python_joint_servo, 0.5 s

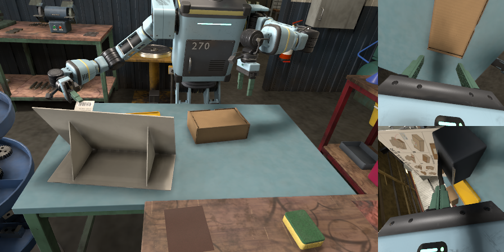R joints 1 47 46 60 122 -90 6, 329 -638 118, 77 61 -21, -27 1 -96, 0. L joints 106 25 -85 104 83 -93 -7, 462 70 215, 10 1 -99, -99 -8 -10, 80. Torso joints 471. Base. Camera 1366 -362 627, -83 18 -53, 18 98 6
right.servo_j([0.022, 0.822, 0.801, 1.049, 2.125, -1.567, 0.113])
right.gripper.move(0.000)
left.servo_j([1.846, 0.431, -1.491, 1.816, 1.449, -1.629, -0.116])
left.gripper.move(0.080)
torso.move(0.471)
base.move(0.000, 0.000, 0.000)

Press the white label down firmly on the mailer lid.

right.servo_j([-0.050, 0.876, 0.835, 1.167, 2.114, -1.534, 0.310])
left.servo_j([1.845, 0.431, -1.491, 1.817, 1.448, -1.628, -0.116])
